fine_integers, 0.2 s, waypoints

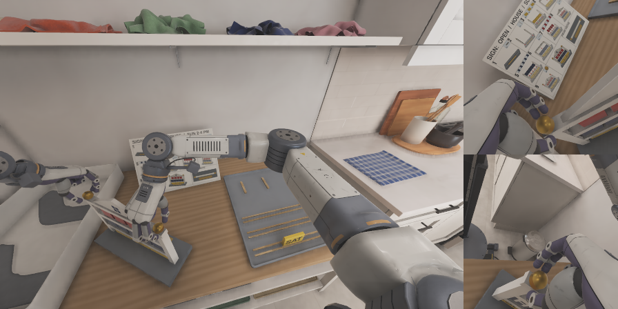R 422 68 238, 1 0 -100, -76 65 0, 33, tips 14 22 124, 24 70 125, 6 71 125, -10 40 61, -22 40 56. L 633 290 240, 0 0 -100, -76 65 1, 33, tips 16 -23 124, 24 -71 125, 6 -71 125, -10 -40 62, -22 -40 57. Base. Head -22 35. Camera 132 -33 644, 76 -30 -57, -37 -93 0
42172,6780,23760,-13155,28456,-2,3317,1422,2246,12431,2369,7021,12485,593,7106,12485,-1000,4039,6146,-2197,3974,5554,63289,29028,23989,13152,-28519,-82,3309,1626,-2256,12392,2369,-7075,12529,563,-7054,12480,-1006,-4022,6178,-2151,-3977,5730,0,0,0,-3773,6119

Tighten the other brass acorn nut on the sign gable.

42167,6769,23760,-18046,25713,-77,2578,1522,2846,12431,2369,6421,12485,593,6406,12485,-1000,4039,6646,-2093,3887,5871,63301,29023,23989,18046,-25765,21,2692,1526,-2856,12393,2369,-6575,12529,663,-6654,12480,-1006,-4022,6578,-2151,-3877,5930,-1,10,-1,-3767,6122
